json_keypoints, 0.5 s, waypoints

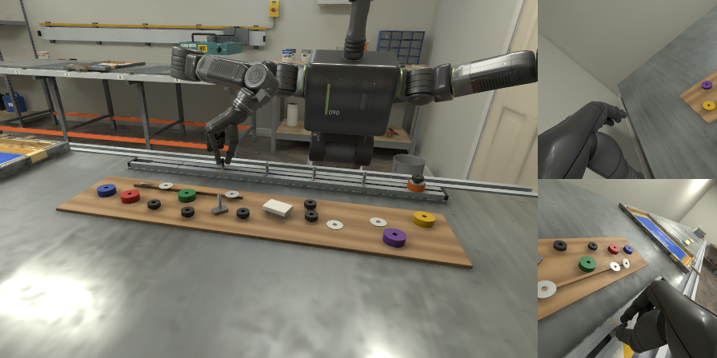R 474 -318 41, 9 -1 -100, 43 -90 5, 2, tips 15 32 125, 16 54 126, 6 44 68, -10 41 61, -22 40 54. L 504 382 333, 0 0 -100, -100 0 0, 96, tips 15 12 123, 21 -106 124, 4 -106 125, -13 -107 122, -28 -104 102. Base. Camera 1186 -51 337, -89 -17 -42, -20 98 2
{"right": {"points": [463.3, -317.5, 160.1, 469.5, -308.5, 40.0, 479.0, -328.3, 41.1], "thumb": [15.0, 32.0, 125.1], "index": [16.2, 53.7, 126.2], "middle": [6.1, 44.2, 68.0], "ring": [-9.8, 41.2, 60.6], "little": [-21.8, 40.2, 54.4]}, "left": {"points": [503.8, 382.8, 452.9, 445.8, 382.3, 333.0, 561.8, 382.4, 332.9], "thumb": [15.1, 12.0, 123.1], "index": [21.1, -105.7, 124.2], "middle": [4.0, -106.2, 125.3], "ring": [-12.5, -106.9, 121.5], "little": [-28.1, -104.4, 102.2]}, "base": [0.0, 0.0, 0.000]}

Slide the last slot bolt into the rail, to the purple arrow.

{"right": {"points": [495.4, -309.0, 204.6, 494.1, -293.5, 84.2, 514.2, -324.0, 85.7], "thumb": [15.0, 24.7, 124.4], "index": [14.8, 68.6, 125.9], "middle": [6.1, 43.2, 73.4], "ring": [-9.8, 41.2, 64.0], "little": [-21.8, 40.2, 57.8]}, "left": {"points": [503.7, 382.7, 453.0, 445.6, 382.2, 333.0, 561.6, 382.2, 332.9]}, "base": [-0.1, 0.1, 0.000]}
